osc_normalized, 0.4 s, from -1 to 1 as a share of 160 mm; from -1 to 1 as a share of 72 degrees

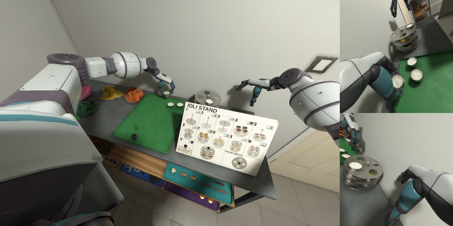R 959 104 195, 11 18 -98, 52 83 21, 119, tips 21 -14 152, 30 130 154, 6 130 154. L 733 612 112, 0 0 -100, -79 61 0, 46, tips 22 -25 153, 34 -92 155, 9 -92 154. Base. Head 42 43. Camera 159 56 629, 54 49 -69, 67 -74 0

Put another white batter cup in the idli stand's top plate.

[0.000, 0.000, 0.000, 0.000, 0.000, 0.000, -1.00, 0.000, 0.000, 0.000, 0.000, 0.000, 0.000, 0.000, 0.000, 0.000, 0.313, -0.444, 0.172, 0.000, 0.000, -0.017, 0.47, 0.000, 0.000, 0.000, 0.000, 0.000, 0.000, 0.000, 0.000, 0.000, 0.000, 0.000, 0.000, 0.000, 0.000]
